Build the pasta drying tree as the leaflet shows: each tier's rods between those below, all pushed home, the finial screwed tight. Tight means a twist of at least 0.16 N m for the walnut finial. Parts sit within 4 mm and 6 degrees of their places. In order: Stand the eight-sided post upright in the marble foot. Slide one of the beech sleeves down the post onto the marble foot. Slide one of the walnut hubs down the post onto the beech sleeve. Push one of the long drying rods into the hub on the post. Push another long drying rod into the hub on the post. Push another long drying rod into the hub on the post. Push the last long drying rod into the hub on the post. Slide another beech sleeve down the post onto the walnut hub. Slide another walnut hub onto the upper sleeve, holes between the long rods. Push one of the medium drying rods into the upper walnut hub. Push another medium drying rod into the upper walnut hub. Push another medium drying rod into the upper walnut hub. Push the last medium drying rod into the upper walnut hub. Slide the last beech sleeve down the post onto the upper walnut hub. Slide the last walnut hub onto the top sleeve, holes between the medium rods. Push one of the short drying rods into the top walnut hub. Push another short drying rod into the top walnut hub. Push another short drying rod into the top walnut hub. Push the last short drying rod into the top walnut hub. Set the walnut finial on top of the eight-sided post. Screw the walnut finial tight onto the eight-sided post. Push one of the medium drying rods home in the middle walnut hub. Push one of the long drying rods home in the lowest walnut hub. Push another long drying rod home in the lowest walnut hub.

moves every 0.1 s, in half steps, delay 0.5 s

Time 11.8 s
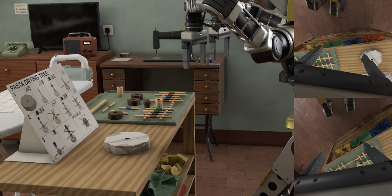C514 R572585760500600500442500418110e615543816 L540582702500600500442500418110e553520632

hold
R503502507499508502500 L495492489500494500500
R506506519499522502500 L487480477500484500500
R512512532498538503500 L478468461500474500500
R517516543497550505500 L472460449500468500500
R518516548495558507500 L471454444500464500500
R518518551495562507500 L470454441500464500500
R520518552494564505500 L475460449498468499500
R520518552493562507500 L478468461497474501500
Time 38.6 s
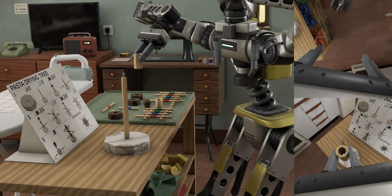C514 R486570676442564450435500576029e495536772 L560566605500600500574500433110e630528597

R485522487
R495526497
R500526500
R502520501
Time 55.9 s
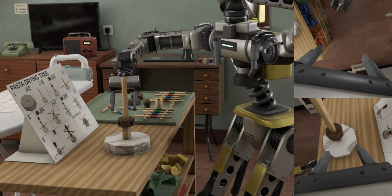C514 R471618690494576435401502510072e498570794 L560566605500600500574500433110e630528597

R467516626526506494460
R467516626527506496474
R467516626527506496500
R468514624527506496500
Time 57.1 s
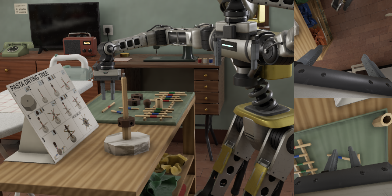C514 R450628774499599487403502525029e513565815 L560566605500600500574500433110e630528596

R500500500
hold
R500504500
R500524500
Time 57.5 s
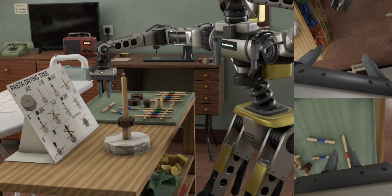C514 R446629790500600499404500527029e513566815 L560566605500600500574500433110e630528596

R500546500
R500558500
R500556500
R502546501500500500500
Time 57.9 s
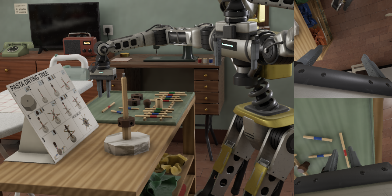C514 R445630791500600500404500528029e513566815 L560566605500600500574500433110e630528596

R500534500
R500518500
hold
hold
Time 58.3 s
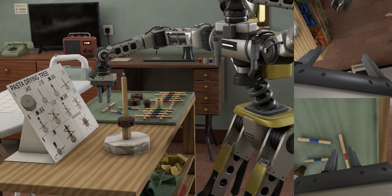C514 R445638791500600500404500528029e512568814 L560566605500600500574500433110e630528596

R500500500500500500471
hold
hold
hold
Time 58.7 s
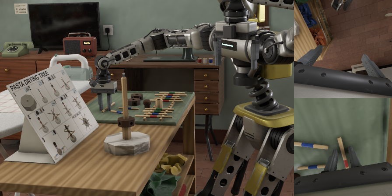C514 R445645791500600500404500528029e511570813 L560566605500600500574500433110e630528596

hold
hold
R501472498
R502446489501498498500
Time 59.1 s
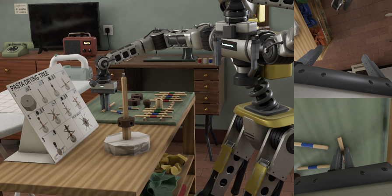C514 R446645791500600500404500528009e511570813 L560566605500600500574500433110e630528596

R505442465501490498500
R509456438502484497500e486484488
R513472407505476493500e472486474
R517482383505470493500
R521486374504468491500
R521486374504468491500
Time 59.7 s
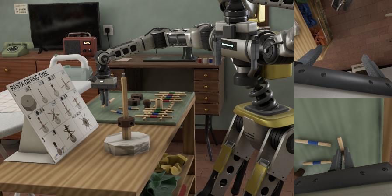C514 R446637788500600501403500525009e512568814 L560566605500600500574500433110e630528596

R519488373503468492500
R519488373503466492500
R520488371502466489500
R520488371502468489500
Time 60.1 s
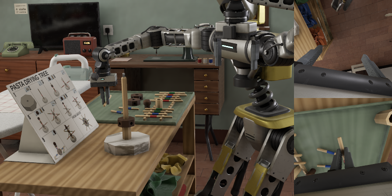C514 R449632769504600504400504508009e507566808 L560566605500600500574500433110e630528597

R519488373501468491500
R519486373500468490500
R519486373500468490500
R519488373500468490500
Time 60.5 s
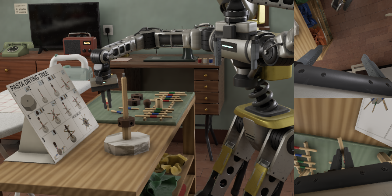C514 R454629738510599509403511480009e494566788 L560566605500600500574500433110e630528597

R519488377500468490500
R519488384500470490500
R516490406500476493500
R511494435499484494500
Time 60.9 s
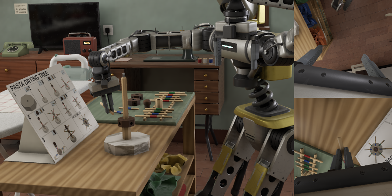C514 R458627714515598512410518461009e490566771 L560566605500600500574500433110e630528597

R505498467499492497500
hold
R498500499
hold
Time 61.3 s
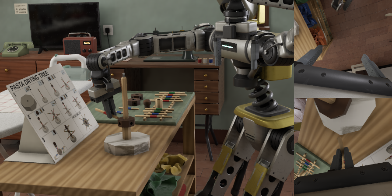C514 R462624687519597516424525440009e493566737 L560566605500600500574500433110e630528597

R500500500
hold
hold
hold
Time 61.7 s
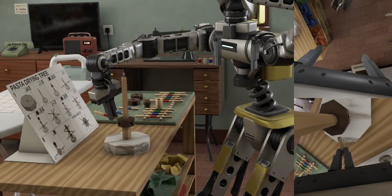C514 R463624682520597517426526437009e495567731 L560566605500600500574500433110e630528597

R503500495
R506500492
R508500491
R508502491
R508502491
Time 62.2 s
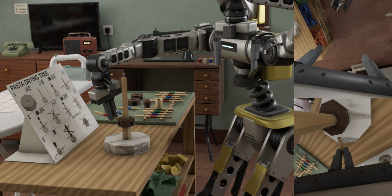C514 R463624682520597517426526437009e495567731 L560566605500600500574500433110e630528597

R507500490
R506500492
R507500493
R508500491
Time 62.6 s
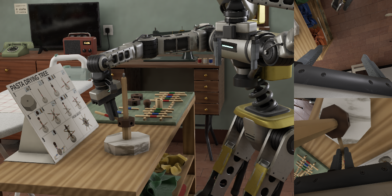C514 R464624681520597517426526438009e495567730 L560566605500600500574500433110e630528597

R510500490
R507500490
R505500493
hold
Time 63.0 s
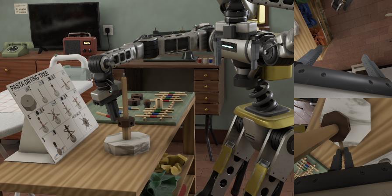C514 R465624679520597517426526438009e496567729 L560566605500600500574500433110e630528597

hold
hold
R500500500500500500515
hold
